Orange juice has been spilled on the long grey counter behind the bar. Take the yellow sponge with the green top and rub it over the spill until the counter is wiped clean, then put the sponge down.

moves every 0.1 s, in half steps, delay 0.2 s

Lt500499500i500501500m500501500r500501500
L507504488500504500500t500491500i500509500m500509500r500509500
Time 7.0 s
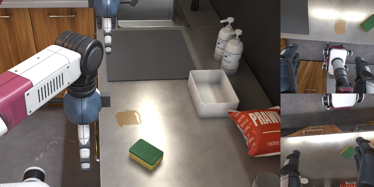C540 R473650380500600500488500599126t500425645i523574647m500574647r477574647e431590313 L478643483500600500511500401126t500576645i523426647m500426647r477426647e410583525

L518512466500510500500t500488500i500512500m500512500r500512500
L529522443500516500500t500489500i500511500m500511500r500511500
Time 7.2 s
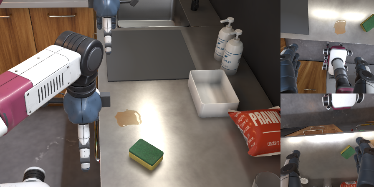C540 R473650380500600500489500599126t500425645i523574647m500574647r477574647e431590313 L478644482500600500510500401126t500573645i523429647m500429647r477429647e411583524

L540532426500522500500t500491500i500511500m500511500r500511500e559512449
L546540416500526500500t500493500i500511500m500511500r500511500e564520443
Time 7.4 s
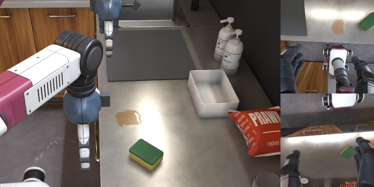C540 R473650380500600500489500599126t500425645i523574647m500574647r477574647e431590313 L481646476500600500505500400110t500565645i523437647m500437647r477437647e415583520

L549546415500526500500t500494500i500510500m500510500r500510500e566524437
L547550414498526499500t500494500i500504500m500504500r500504500e562528435
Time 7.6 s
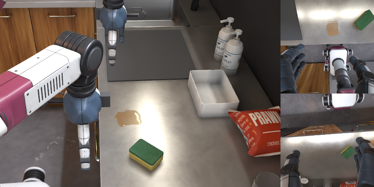C540 R473650380500600500489500599126t500425645i523574647m500574647r477574647e431590313 L486650468500600500495500400100t500561646i523444647m500444647r477444647e422585514

L545554413498526499500t500493499i500503500m500503500r500503500e559536437
L545560417499526497500t500501500
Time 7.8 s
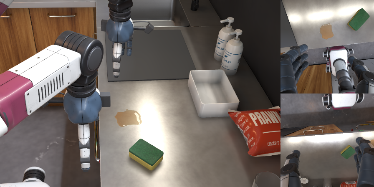C540 R473650380500600500489500599126t500425645i523574647m500574647r477574647e431590313 L491655459499600500486500401092t500558646i523448647m500448647r477448647e429588507

L545564420499526497500t500493501i500507500m500507500r500507500
L543566421498526499500t500497500i500501500m500501500r500501500
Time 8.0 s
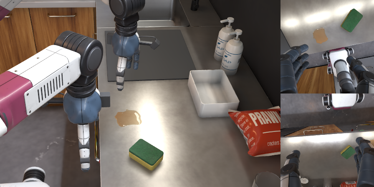C540 R473650380500600500489500599126t500425645i523574647m500574647r477574647e431590313 L496661450499600500476500403089t500555645i523449647m500449647r477449647e435592499

L542570422498524499500t500491500i500504500m500504500r500504500
L541576427499524497500t500499499i500497500m500497500r500497500e546568434
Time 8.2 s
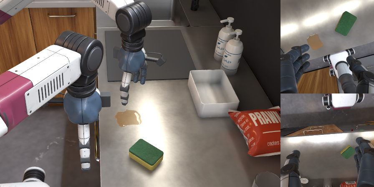C540 R473650380500600500489500599126t500425645i523574647m500574647r477574647e431590313 L500668441499600500467500406084t500553646i523452647m500452647r477452647e441597492

L538580432499526497500e539572435
L534576439499526497500e531570440
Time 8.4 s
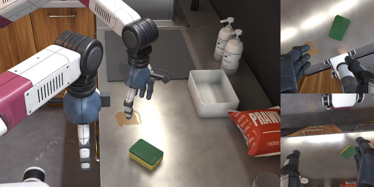C540 R473650380500600500489500599126t500425645i523574647m500574647r477574647e431590313 L505676433499600500459500409080t500550646i523452647m500452647r477452647e446604484

L528570449499526497500e525562443
L523556462499522497500e514550457
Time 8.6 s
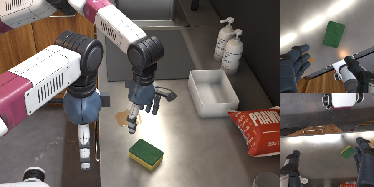C540 R474650380500600500489500599126t500425645i523574647m500574647r477574647e431590313 L508685426499600500450500413084t500552645i523450647m500450647r477450647e449612477

L514546476499516497500
L510526487498510499500
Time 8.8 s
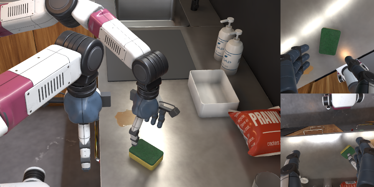C540 R473650380500600500489500599126t500425645i523574647m500574647r477574647e431590313 L510691422499600500443500418085t500552645i523450647m500450647r477450647e451618472

L505510496
hold
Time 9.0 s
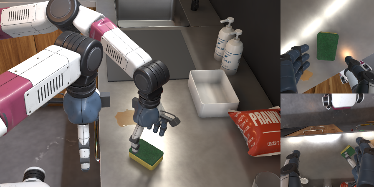C540 R474650380500600500489500599126t500425645i523574647m500574647r477574647e431590313 L512694420500600500440500420085t500552645i523450647m500450647r477450647e451621470

L500500500501500498500
hold
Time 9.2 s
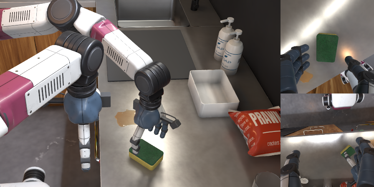C540 R473650380500600500489500599126t500425645i523574647m500574647r477574647e431590313 L511694420500600500439499421085t500552645i523450647m500450647r477450647e451621470

L500504500
L502522501
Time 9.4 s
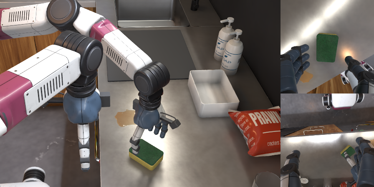C540 R474650380500600500489500599126t500425645i523574647m500574647r477574647e431590313 L512694420500600500439500421085t500552645i523450647m500450647r477450647e451621470

L503542502500502500500t500499500
L503554502t500495500i500501500m500501500r500501500
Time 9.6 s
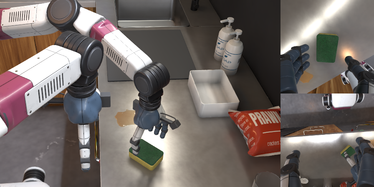C540 R473650380500600500489500599126t500425645i523574647m500574647r477574647e431590313 L512696420500600500439500421085t500552645i523450647m500450647r477450647e452621470

L503554502t500496500i500503500m500503500r500503500
L500544500t500495500i500502500m500502500r500502500
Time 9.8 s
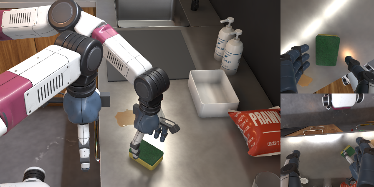C540 R474650380500600500489500599126t500425645i523574647m500574647r477574647e431590313 L512702420500600500438500421084t500551645i523450647m500450647r477450647e452625469

L500530500t500488499i500506500m500506500r500506500
L500516500t500499500i500503500m500503500r500503500
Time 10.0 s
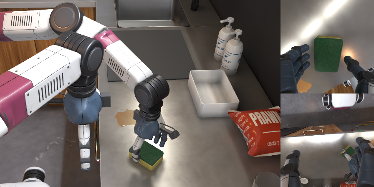C540 R473650380500600500489500599126t500425645i523574647m500574647r477574647e431590313 L512707420500600500438500421080t500549645i523451647m500451647r477451647e453627469

L500506500t500496500i500503500m500503500r500503500
Lt500490500i500507500m500507500r500507500
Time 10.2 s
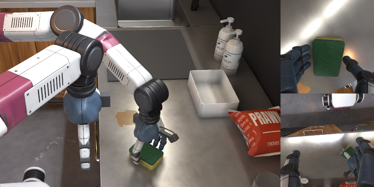C540 R473650380500600500489500599126t500425645i523574647m500574647r477574647e431590313 L512709421500600500438500421072t500543645i523454647m500454647r477454647e453628469

Lt500501500i500502500m500502500r500502500
Lt500491499i500508499m500508499r500508499
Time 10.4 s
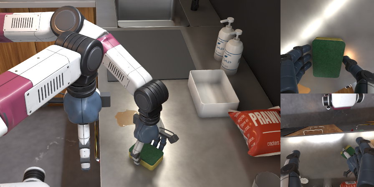C540 R473650380500600500489500599126t500425645i523574647m500574647r477574647e431590313 L512709420500600500438500421069t500542645i523456647m500456647r477456647e453628469

Lt500496500i500506500m500506500r500506500
Li500511500m500511500r500511500
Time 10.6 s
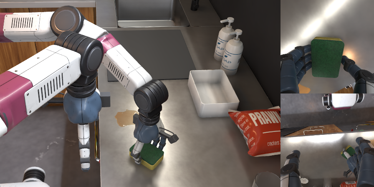C540 R473650380500600500489500599126t500425645i523574647m500574647r477574647e431590313 L512709420500600500438500421065t500540645i523458647m500458647r477458647e453628469

Lt500495500i500505500m500505500r500505500
Li500505500m500505500r500505500
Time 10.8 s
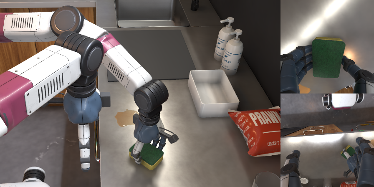C540 R473650380500600500489500599126t500425645i523574647m500574647r477574647e431590313 L512709420500600500438500421059t500539645i523462647m500462647r477463647e453628469

Lt500496500i500502500m500502500r500502500
Lt500487498i500507499m500507499r500507499
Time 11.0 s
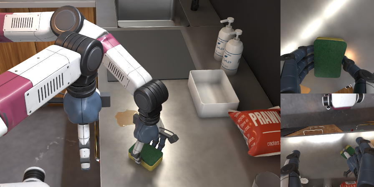C540 R473650380500600500489500599126t500425645i523574647m500574647r477574647e431590313 L512709420500600500438500421056t500538645i523465647m500465647r477465647e453628469

Lt500478495i500511498m500511498r500511498
Lt500475493i500513497m500514497r500513497
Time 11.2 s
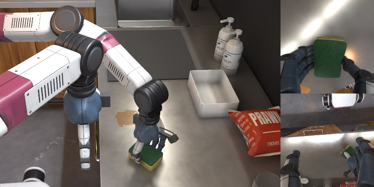C540 R473650380500600500489500599126t500425645i523574647m500574647r477574647e431590313 L512709420500600500438500421054t500537645i523465647m500465647r477466647e453628469

Lt500479494i500512498m500513498r500512498
Lt500488497m500509499
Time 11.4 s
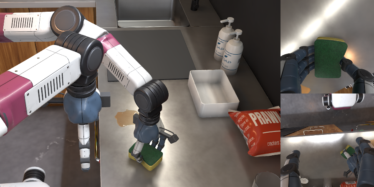C540 R473650380500600500489500599126t500425645i523574647m500574647r477574647e431590313 L512709420500600500438500421041t500528644i523470646m500470646r477470646e453628469

Lt500494499i500506500m500506500r500506500
Lt500497500r500504500
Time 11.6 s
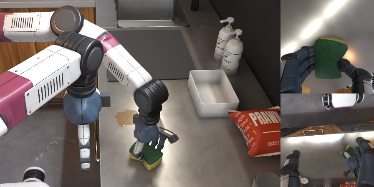C540 R473650380500600500489500599126t500425645i523574647m500574647r477574647e431590313 L512709420500600500438500421034t500524643i523473646m500473646r477473646e453628469

Lt500498500i500503500m500503500r500503500
Lt500499500i500503500m500503500r500502500
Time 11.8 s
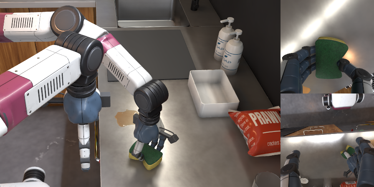C540 R473650380500600500489500599126t500425645i523574647m500574647r477574647e431590313 L512709420500600500438500421036t500526644i523473646m500473646r477473646e453628469

L500494504t500496499m500504499r500504499
L498480515t500492498i500505499m500506499r500505499
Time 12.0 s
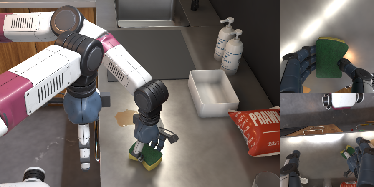C540 R473650380500600500489500599126t500425645i523574647m500574647r477574647e431590313 L512709420500600500438500421039t500529644i523473647m500472647r477473647e453628469

L494468529t500489498i500507499r500506499
L490464552t500488497m500507498r500507498e496464558
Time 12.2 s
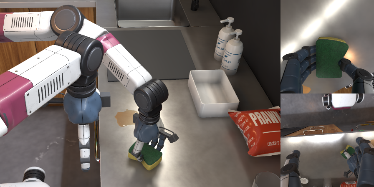C540 R473650380500600500489500599126t500425645i523574647m500574647r477574647e431590313 L512707422500600500438500421040t500530645i523472647m500473647r477473646e453626470

L486468573r500506499e493460575
L483474587t500490498m500505499e488460582
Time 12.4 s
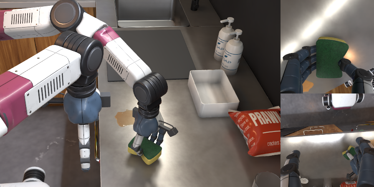C540 R473650380500600500489500599126t500425645i523574647m500574647r477574647e431590313 L511703427501600500438501421038t500529645i523474647m500473647r477474646e452622476

L481482594t500492499i500504499r500504500e484466586
L482488596t500493499m500504500e482476585
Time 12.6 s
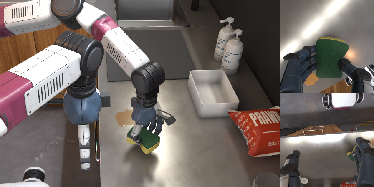C540 R473650380500600500489500599126t500425645i523574647m500574647r477574647e431590313 L509700436501600500438500421036t500528644i523474647m500474646r477475646e451618485

L481494598t500494499i500503499m500504499r500503499
L481498598t500495499m500503499r500503499
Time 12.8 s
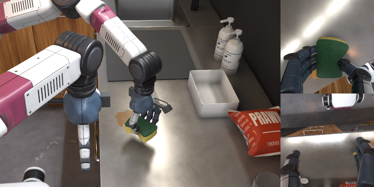C540 R473650380500600500489500599126t500425645i523574647m500574647r477574647e431590313 L507699446501600500438500421037t500528645i523474647m500474647r477474647e449615494

L480506595t500496499i500503499
L480512595m500503500e475496569
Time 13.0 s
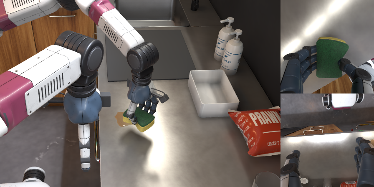C540 R473650380500600500489500599126t500425645i523574647m500574647r477574647e431590313 L505699457501600500438500421038t500529645i523474647m500473647r477474647e446612503

L482518592e477506566
L483526579t500492498i500504499m500505499r500504499e478510557
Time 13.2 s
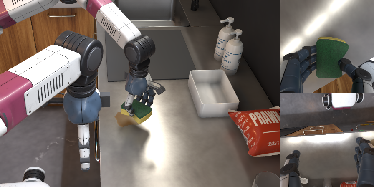C540 R473650380500600500488500599126t500425645i523574647m500574647r477574647e431590313 L503700467501600500438500421040t500530645i523473647m500473647r477474647e443612510

L486528562t500490498i500505499m500506499r500505499e485512540
L492528542
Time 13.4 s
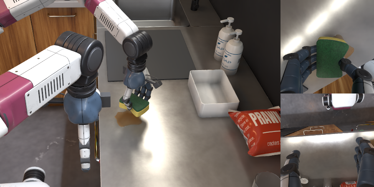C540 R474650380500600500489500599126t500425645i523574647m500574647r477574647e431590313 L502703475501600500438500421040t500531645i523473647m500473647r477474647e441613517

L496524523
L499514509t500491498
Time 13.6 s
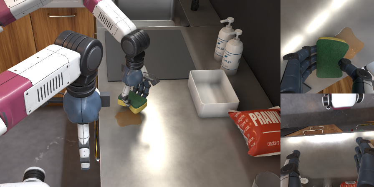C540 R473650380500600500489500599126t500425645i523574647m500574647r477574647e431590313 L500706480500600500438500421039t500530645i523473647m500474647r477474647e440614520

Lt500492498m500504499r500504499
Lt500493498i500504499
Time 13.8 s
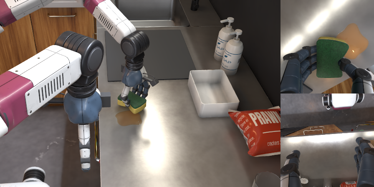C540 R474650380500600500489500599126t500425645i523574647m500574647r477574647e431590313 L500707482500600500438500421038t500529645i523474647m500474647r477474647e440615520

hold
Lt500494498i500503499m500503499r500503499
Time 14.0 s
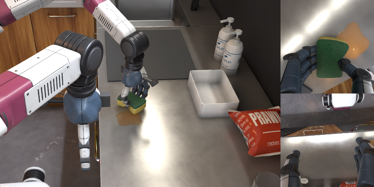C540 R473650380500600500489500599126t500425645i523574647m500574647r477574647e431590313 L500707481500600500438500421038t500529645i523474647m500474647r477474647e440615520

L500508500
L500518500i500504499m500504499r500504499
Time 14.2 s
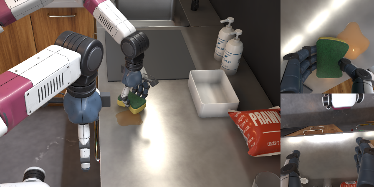C540 R473650380500600500489500599126t500425645i523574647m500574647r477574647e431590313 L500707481500600500438500421039t500530645i523474647m500474647r477474647e440615520

L492520490t500491498i500505499m500505499r500505499
L480510474t500489498i500506499m500506499r500506499
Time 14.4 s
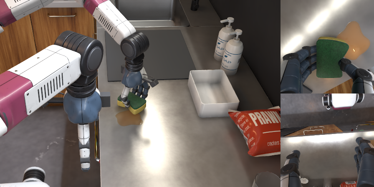C540 R473650380500600500489500599126t500425645i523574647m500574647r477574647e431590313 L500709481500600500438500421040t500530645i523473647m500473647r477474646e440616520

L465504458t500488498i500507499m500507499
L456504446t500490498i500506499m500506499e501484487
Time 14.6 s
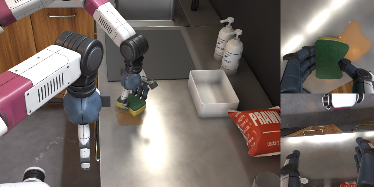C540 R473650380500600500489500599126t500425645i523574647m500574647r477574647e431590313 L499710479501600500438500421038t500529644i523473646m500473647r477474646e440615519

L452504441t500493498r500505499e504486481
L454502440t500495499i500504499m500504499r500504499e505488480
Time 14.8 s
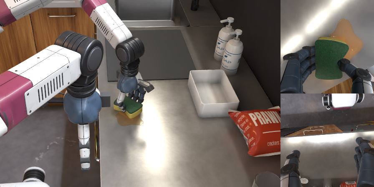C540 R473650380500600500488500599126t500425645i523574647m500574647r477574647e431590313 L494710474501600500438501421035t500527644i523474646m500474647r477474646e440613518

L464502439t500497500i500503500r500503500
L479504441t500498500m500503500
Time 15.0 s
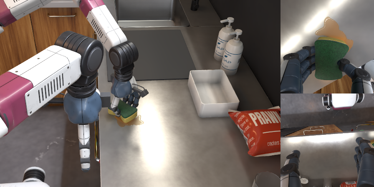C540 R474650380500600500489500599126t500425645i523574647m500574647r477574647e431590313 L490710468501600500438501421036t500527644i523474646m500474647r477474646e441611516

L508502463i500503500
L535502493r500503499
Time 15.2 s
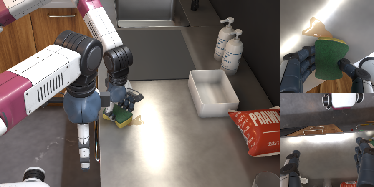C540 R473650380500600500489500599126t500425645i523574647m500574647r477574647e431590313 L487710462501600501438501421038t500528645i523473647m500473647r477473647e442610512

L548502524
L551502547t500494499
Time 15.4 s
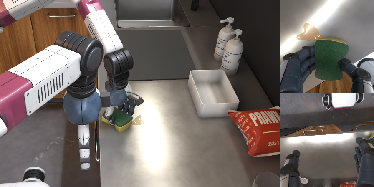C540 R473650380500600500489500599126t500425645i523574647m500574647r477574647e431590313 L490710460500600500438500421040t500530645i523473647m500473647r477473647e443611510

L548504559t500492498i500504499m500504499r500504499e502530524
L548504564t500491498
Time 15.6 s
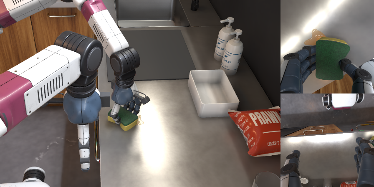C540 R473650380500600500489500599126t500425645i523574647m500574647r477574647e431590313 L496710464500600500438500421040t500531645i523474647m500474647r477474646e444613511

L550504553
L550504532t500491498i500504499m500504499
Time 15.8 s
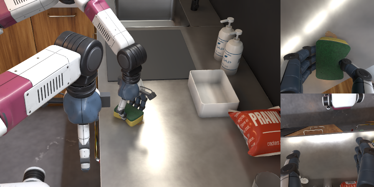C540 R473650380500600500489500599126t500425645i523574647m500574647r477574647e431589313 L501710471500600500438500421039t500531645i523474647m500474647r477474646e444616514

L539502500
L516502470
